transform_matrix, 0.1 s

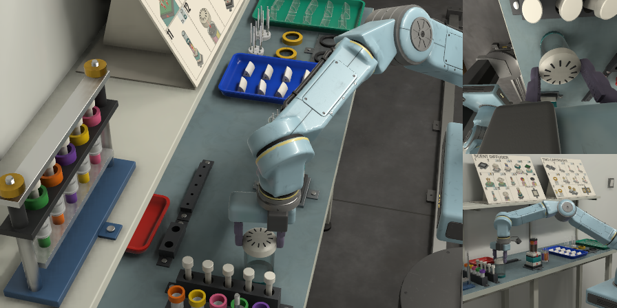R 462 515 91, 0 0 -100, 98 18 0, 56. Camera 310 1399 1001, 19 -75 -63, -97 -25 0
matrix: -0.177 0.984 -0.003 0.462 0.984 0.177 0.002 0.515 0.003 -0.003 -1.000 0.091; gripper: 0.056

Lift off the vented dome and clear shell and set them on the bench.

matrix: -0.179 0.984 -0.004 0.463 0.984 0.179 0.002 0.515 0.002 -0.003 -1.000 0.089; gripper: 0.048
